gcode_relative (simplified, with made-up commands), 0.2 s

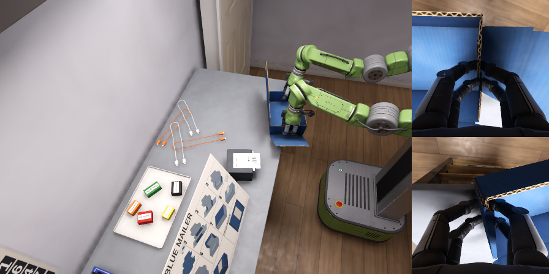R 586 -106 27, 20 21 -96, -10 98 19, 6, tips 18 -9 143, 18 13 143, -18 19 145, -18 -2 145. L 548 129 37, 5 2 -100, -25 97 0, 0, tips 18 3 146, 18 -10 146, -18 -6 146, -18 7 146. Base. Camera 579 966 1036, 27 -55 -79, -94 -32 -9

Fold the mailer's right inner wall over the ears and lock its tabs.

T1 G91 G1 X-0.3 Y-0.1 Z0.2 A0.0 B0.0 C0.0 S0.0
T2 G91 G1 X-0.3 Y-0.3 Z-7.0
T2 M100 (thumb) 0.0 -2.3 -1.9
T2 M100 (index) 0.0 3.7 -3.4
T2 M100 (middle) 0.0 3.0 -3.0
T2 M100 (ring) 0.0 -2.5 -3.0
